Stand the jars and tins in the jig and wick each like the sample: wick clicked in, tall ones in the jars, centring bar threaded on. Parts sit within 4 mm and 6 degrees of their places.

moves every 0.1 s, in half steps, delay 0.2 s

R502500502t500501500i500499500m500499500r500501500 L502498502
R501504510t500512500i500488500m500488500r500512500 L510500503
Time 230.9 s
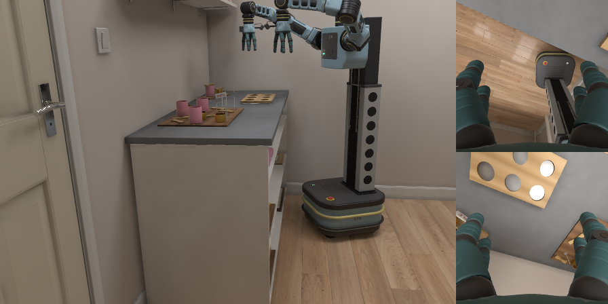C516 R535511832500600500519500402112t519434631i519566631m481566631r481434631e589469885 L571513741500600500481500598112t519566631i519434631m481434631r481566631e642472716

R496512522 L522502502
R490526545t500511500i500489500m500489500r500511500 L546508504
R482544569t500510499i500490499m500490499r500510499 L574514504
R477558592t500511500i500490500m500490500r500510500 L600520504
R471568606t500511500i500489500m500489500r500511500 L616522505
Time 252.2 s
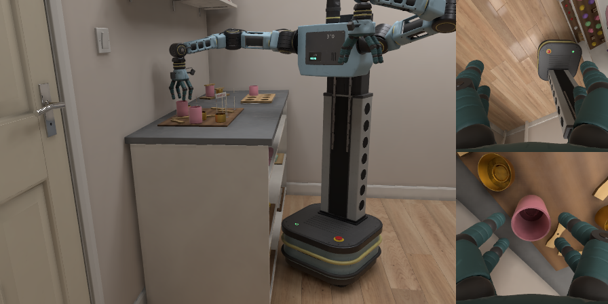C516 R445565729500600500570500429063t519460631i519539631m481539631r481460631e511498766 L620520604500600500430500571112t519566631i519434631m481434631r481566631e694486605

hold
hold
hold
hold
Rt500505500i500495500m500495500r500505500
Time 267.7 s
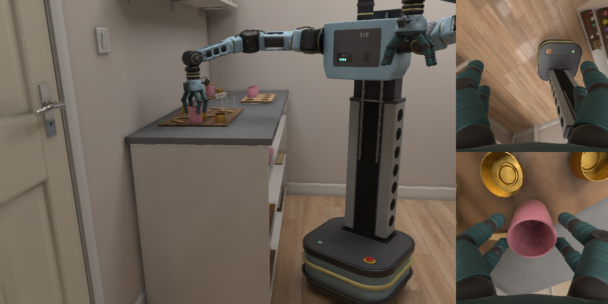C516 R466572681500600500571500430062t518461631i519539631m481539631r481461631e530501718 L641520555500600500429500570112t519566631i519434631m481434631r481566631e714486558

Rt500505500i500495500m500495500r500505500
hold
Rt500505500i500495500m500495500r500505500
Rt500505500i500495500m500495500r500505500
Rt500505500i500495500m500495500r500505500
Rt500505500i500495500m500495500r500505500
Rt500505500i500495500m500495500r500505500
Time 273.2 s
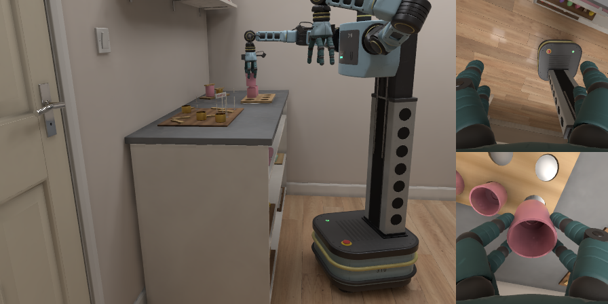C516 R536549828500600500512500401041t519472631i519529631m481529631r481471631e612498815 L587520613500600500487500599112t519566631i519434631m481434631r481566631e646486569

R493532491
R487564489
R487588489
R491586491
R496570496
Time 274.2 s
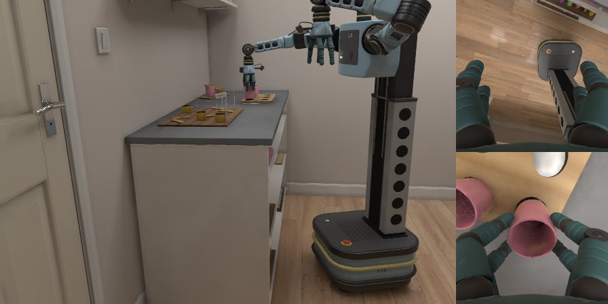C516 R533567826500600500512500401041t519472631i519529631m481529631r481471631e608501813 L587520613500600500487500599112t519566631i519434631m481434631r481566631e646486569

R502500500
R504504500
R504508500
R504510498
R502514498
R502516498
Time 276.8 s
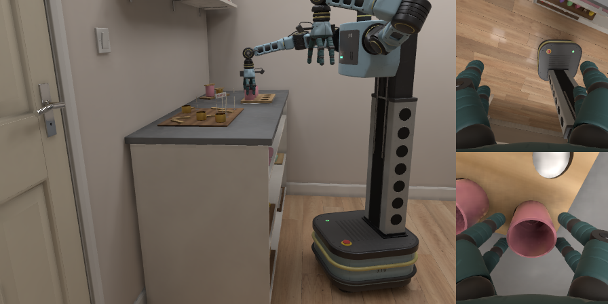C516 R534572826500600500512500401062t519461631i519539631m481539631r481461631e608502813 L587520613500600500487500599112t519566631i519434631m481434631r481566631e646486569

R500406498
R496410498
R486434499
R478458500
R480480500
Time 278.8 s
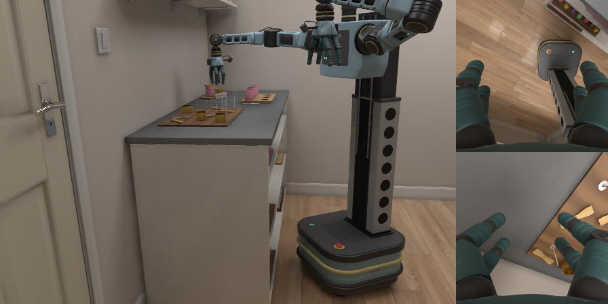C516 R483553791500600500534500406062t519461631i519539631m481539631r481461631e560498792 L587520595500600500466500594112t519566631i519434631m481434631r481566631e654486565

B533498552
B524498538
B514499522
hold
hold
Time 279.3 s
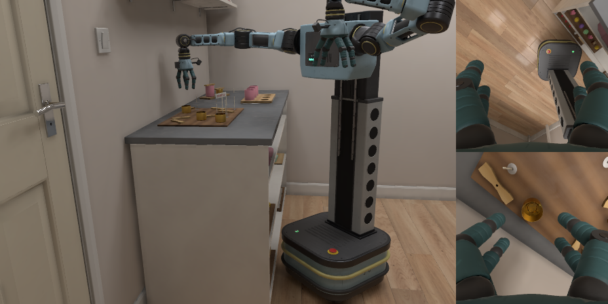C516 R448553748501600500553500415062t519461631i519539631m481539631r481461631e524498766 L590520578500600500447500585112t519566631i519434631m481434631r481566631e663486564

hold
hold
hold
hold
hold
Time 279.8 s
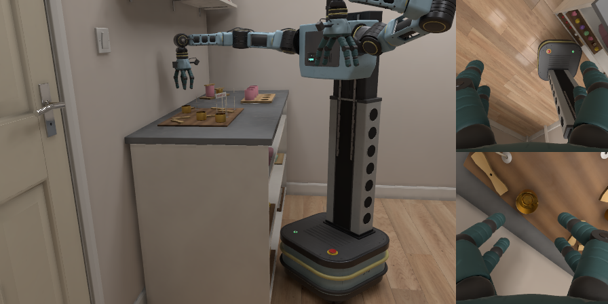C516 R447552746500600500554500416062t519461631i519539631m481539631r481461631e522498764 L592520578500600500446500584112t519566631i519434631m481434631r481566631e664486564

hold
hold
hold
hold
R504510504t500505500i500495500m500495500r500505500
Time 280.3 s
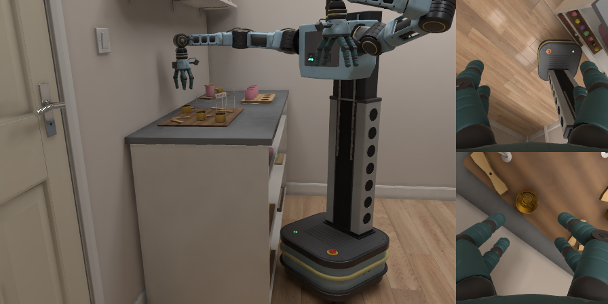C516 R447552746500600500554500416062t519461631i519539631m481539631r481461631e522498764 L591520578500600500446500584112t519566631i519434631m481434631r481566631e664486564

R505528510
R507558517t500505500i500495500m500495500r500505500
R507586519i500497500
R507604517t500506500i500491499m500491499r500509499
R505610512t500502500i500496500m500496500r500504500
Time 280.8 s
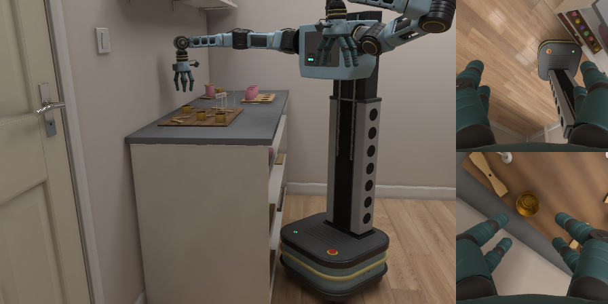C516 R447556747500600500554500416053t519465631i519535631m481535631r481465631e522499765 L591520578500600500446500584112t519566631i519434631m481434631r481566631e664486564

R506592506t500500501i500501500m500501500r500499500
R504566502t500498500m500503500r500497500
R504536500
Ri500501500
hold
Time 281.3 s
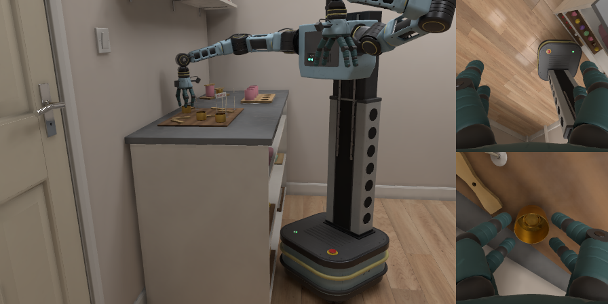C516 R448576749501600500554500416048t519467631i519532631m481532631r481468631e521504764 L591520578500600500446500584112t519566631i519434631m481434631r481566631e664486564

hold
hold
Rt500505500i500495500m500495500r500505500
hold
Rt500505500i500495500m500495500r500505500
Rt500505500i500495500m500495500r500505500
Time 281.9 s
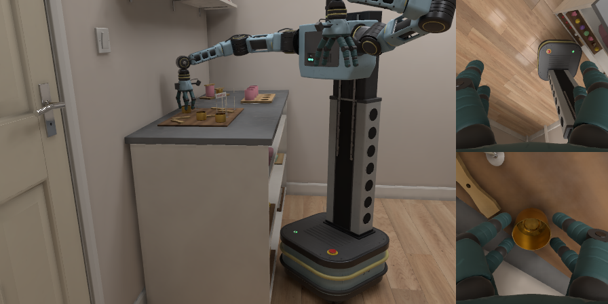C516 R448578749500600500554500416046t519469631i519531631m481531631r481469631e521505764 L591520578500600500446500584112t519566631i519434631m481434631r481566631e664486564

Rt500505500i500495500m500495500r500505500
R502498500t500504500i500495500m500495500r500505500
Rt500504500i500495500m500495500r500505500
Rt500499500i500495500m500501500r500505500
Rt500501500i500498500m500497500r500502500
Rt500505499i500493498m500492498r500507498
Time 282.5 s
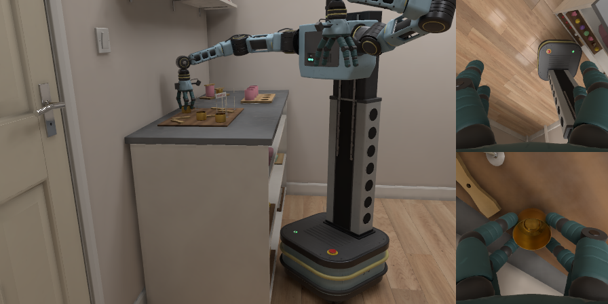C516 R448578749500600500554500416032t519476631i519524631m481525631r481476631e521505764 L591520578500600500446500584112t519566631i519434631m481434631r481566631e664486564

R502492500m500490498r500508498
R502478500i500493498
R502452500
R502422500r500508498
R507400507
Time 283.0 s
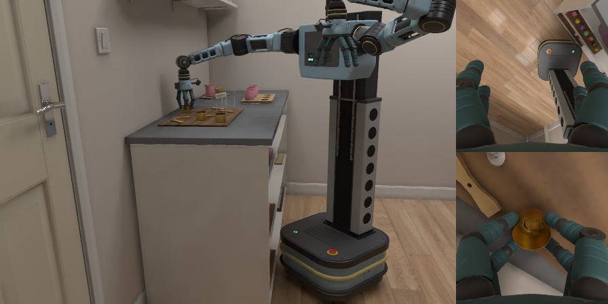C516 R448577749500600500554500416030t519477631i519523631m481524631r481477631e521505764 L591520578500600500446500584112t519566631i519434631m481434631r481566631e664486564

R513390515
R524398532
R536420553
R539446561
R538470555
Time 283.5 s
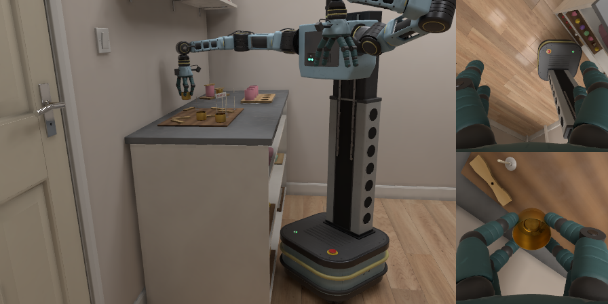C516 R449559751500600500554500416030t519477631i519522631m481524631r481477631e524501768 L591520578500600500446500584112t519566631i519434631m481434631r481566631e664486564

R527486540
hold
R507498509
hold
hold
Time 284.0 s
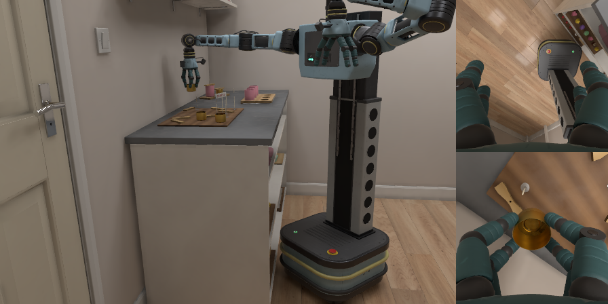C516 R455552761500600500554500416030t519477631i519522631m481524631r481477631e530501775 L591520578500600500446500584112t519566631i519434631m481434631r481566631e663486564

hold
B498499497
B492498487
B483495473
B474493459
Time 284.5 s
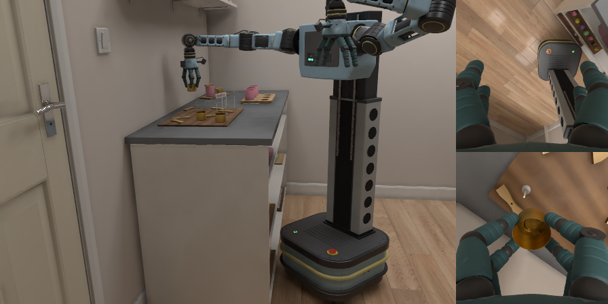C516 R456552763500600500554500416030t519477631i519522631m481524631r481477631e531501776 L591520578500600500446500584112t519566631i519434631m481434631r481566631e663486564

B466490447
B460489437
B455488429
B452488424
B450488422
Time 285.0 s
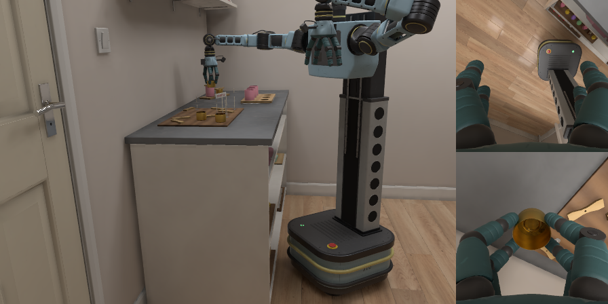C516 R479552798500600500540500409030t519477631i519522631m481524631r481477631e556501800 L585520595500600500460500591112t519566631i519434631m481434631r481566631e654486570

B451488423
B454488427
B458489434
B464491444
B472492456
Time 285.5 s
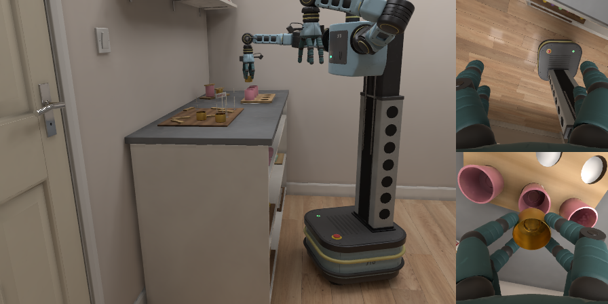C516 R534552851500600500514500401030t519477631i519522631m481524631r481477631e608501832 L581520628500600500486500599112t519566631i519434631m481434631r481566631e640486584

B481494469
B490497483
hold
hold
hold
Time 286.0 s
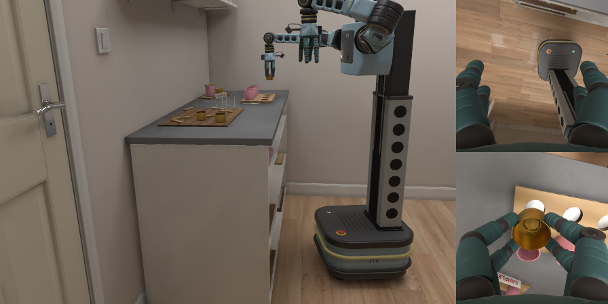C516 R569552873500600500500500400030t519477631i519522631m481524631r481477631e638501843 L582520645500600500500500600112t519566631i519434631m481434631r481566631e635486593

hold
hold
hold
hold
hold
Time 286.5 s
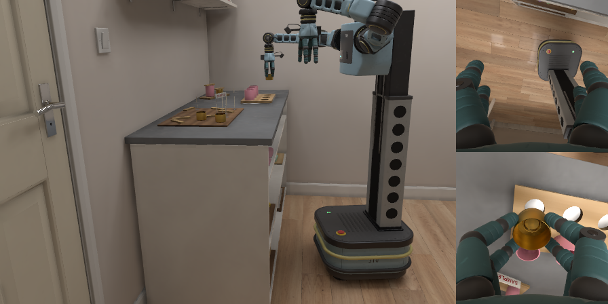C516 R568552872500600500500500400030t519477631i519522631m481524631r481477631e638501843 L582520644500600500500500600112t519566631i519434631m481434631r481566631e635486593

R496508496
R493520493
R487546491
R483570489
R485588491
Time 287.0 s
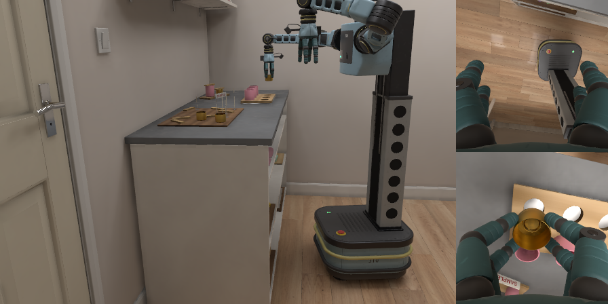C516 R567554872500600500500500400030t519477631i519522631m481524631r481477631e638501843 L582520644500600500500500600112t519566631i519434631m481434631r481566631e635486593

R493592493
R498578498
R502556498
R502530498
hold
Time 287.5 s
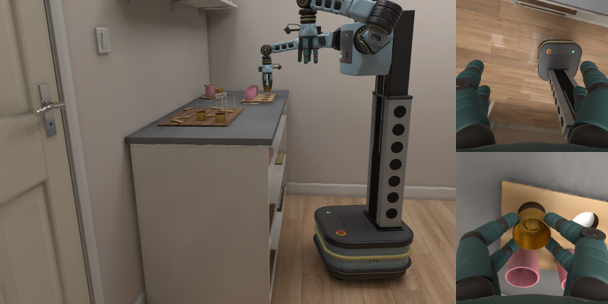C516 R564570870501600500500500400030t519477631i519522631m481524631r481477631e634504842 L582520644500600500500500600112t519566631i519434631m481434631r481566631e635486593

hold
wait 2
R502502500
R502504500
R502508500
R502512498
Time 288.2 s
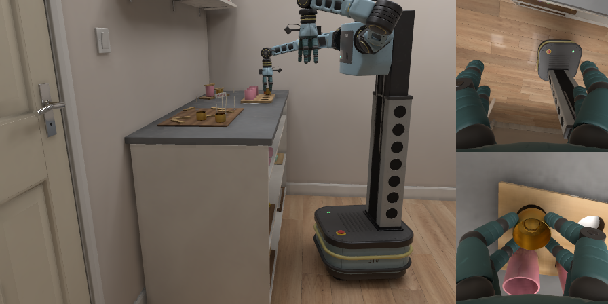C516 R564574870500600500500500400030t519477631i519522631m481524631r481477631e634504842 L582520644500600500500500600112t519566631i519434631m481434631r481566631e635486593

R502516498
R502518498
R502516498
R502514498
hold
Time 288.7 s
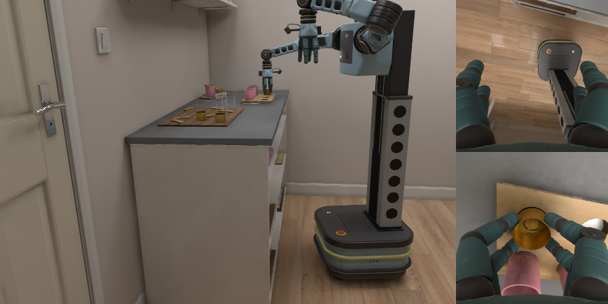C516 R564577871500600500500500400030t519477631i519522631m481524631r481477631e633505841 L582520644500600500500500600112t519566631i519434631m481434631r481566631e635486593

hold
R502500498
hold
hold
Rt500502499i500497499m500496499r500504499
Rt500500501i500501500m500501500r500501500
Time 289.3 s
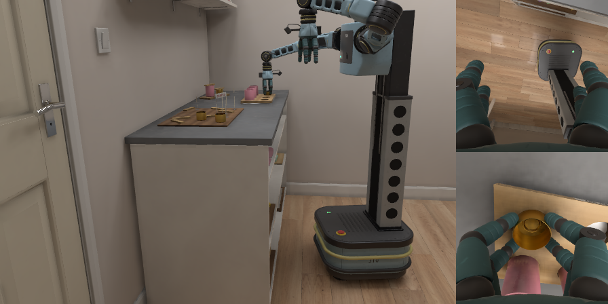C516 R564579870500600500500500400031t519476631i519523631m481524631r481477631e633505841 L582520644500600500500500600112t519566631i519434631m481434631r481566631e635486593

Rt500498500i500502500m500502500r500498500
Rt500496500i500504500m500504500r500496500
Rt500490500i500510500m500509500r500490500
Rt500491500r500490500
Rt500495500i500506500m500506500r500494500
Rm500502500
R502492498
R502480500
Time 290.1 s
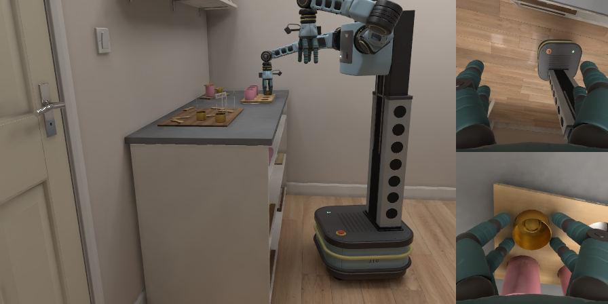C516 R564579870500600500500500400049t519467631i519532631m481533631r481467631e633505841 L582520644500600500500500600112t519566631i519434631m481434631r481566631e635486593

R502456500
R502426498
R500398496
R501380492
R494382475
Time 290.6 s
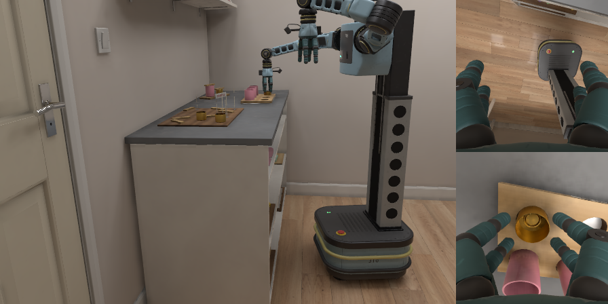C516 R564574871500600500500500400050t519467631i519533631m481533631r481467631e634504842 L582520644500600500500500600112t519566631i519434631m481434631r481566631e635486593

R488400455
R483430442
R483460442
R488480455
R494492471
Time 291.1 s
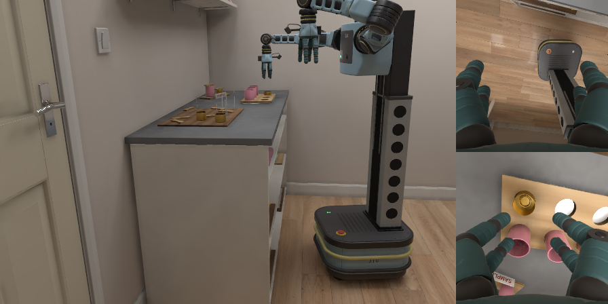C516 R563554866500600500500500400050t519467631i519533631m481533631r481467631e636501842 L582520644500600500500500600112t519566631i519434631m481434631r481566631e635486593

hold
hold
hold
hold
B501501503
B505506511
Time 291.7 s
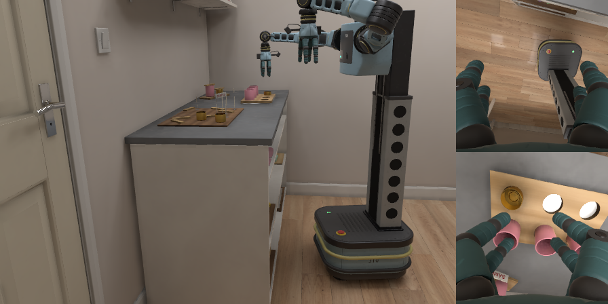C516 R561550859500600500500500400050t519467631i519533631m481533631r481467631e635501842 L582520644500600500500500600112t519566631i519434631m481434631r481566631e635486593

B510512523
B515519536
R497496492 B519524549
B522530559
B525534567
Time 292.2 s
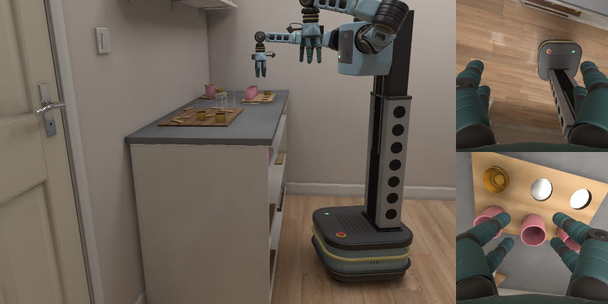C516 R549550849500600500506500400050t519467631i519533631m481533631r481467631e624501835 L583520635500600500494500600112t519566631i519434631m481434631r481566631e639486587

R504498498 B528538573
B530540578
B530542581
B530542581
B530541579
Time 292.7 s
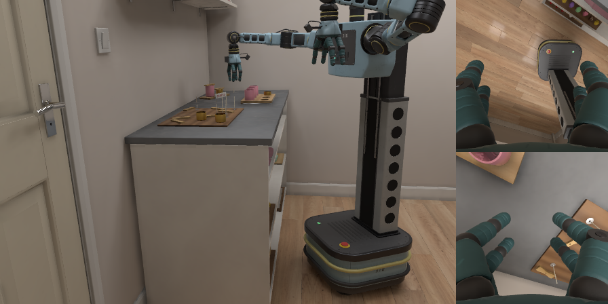C516 R508550797500600500530500405050t519467631i519533631m481533631r481467631e584501802 L593520598500600500470500595112t519566631i519434631m481434631r481566631e659486564

B528539574
B526535568
B523531560
B519525550
B515519538
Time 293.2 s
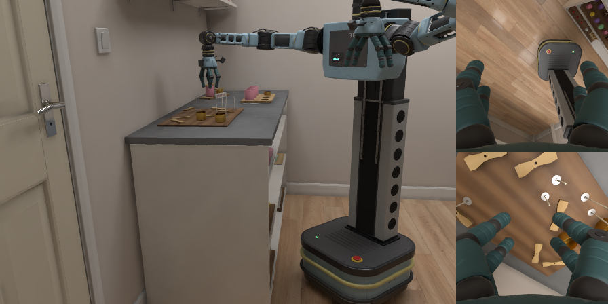C516 R479550728500600500555500416050t519467631i519533631m481533631r481467631e551501754 L614520559500600500445500584112t519566631i519434631m481434631r481566631e687486546

B510513526
B505507513
hold
hold
hold
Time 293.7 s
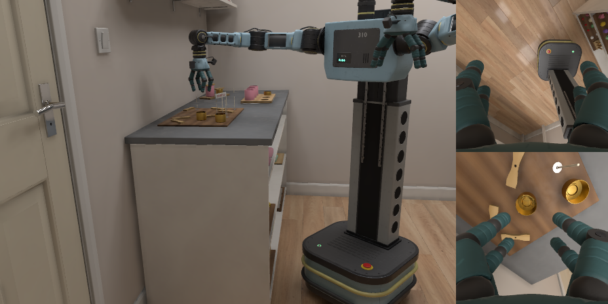C516 R472550694500600501565500424050t519467631i519533631m481533631r481467631e540501730 L628520544500600500435500576112t519566631i519434631m481434631r481566631e702486540

hold
hold
hold
hold
hold
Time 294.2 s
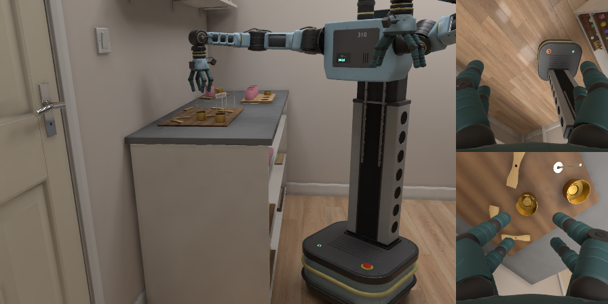C516 R472550695500600500565500424050t519467631i519533631m481533631r481467631e540501730 L628520545500600500435500576112t519566631i519434631m481434631r481566631e701486540

hold
hold
R500512504
R497530510
R493562513
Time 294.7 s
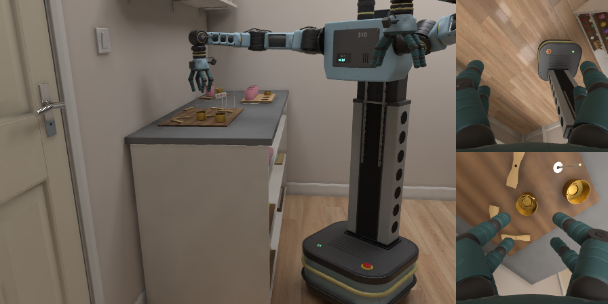C516 R472550695500600500565500424050t519467631i519533631m481533631r481467631e540501730 L628520545500600500435500576112t519566631i519434631m481434631r481566631e701486540

R493592515
R495614512
R499618508
R502598504
R504572500
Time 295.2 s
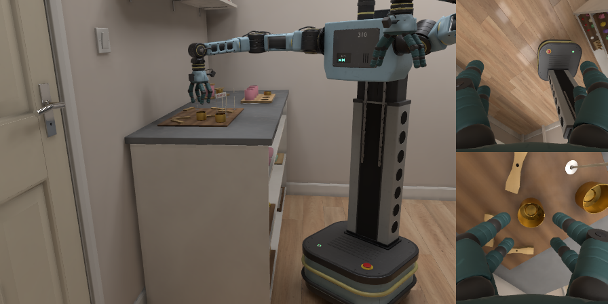C516 R471566697501600500565500424050t519467631i519533631m481533631r481467631e540503730 L628520545500600500435500576112t519566631i519434631m481434631r481566631e701486540

R504540500
hold
hold
hold
hold
